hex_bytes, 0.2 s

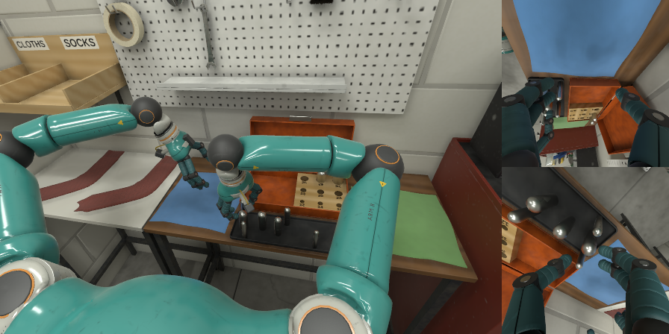R -60 504 485, 4 96 29, -87 18 -46, 38, tips 0 -28 145, 12 27 147, -12 27 147. L -169 464 603, 44 89 10, 9 -16 98, 90, tips 0 54 146, 12 -53 147, -12 -53 147. Base. Camera 596, -4 61 79, 100 7 0

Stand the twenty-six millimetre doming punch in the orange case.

80B80C85B800800800B2F800800800800800800800800800800800800800800800496800800800800800800800800800800800800
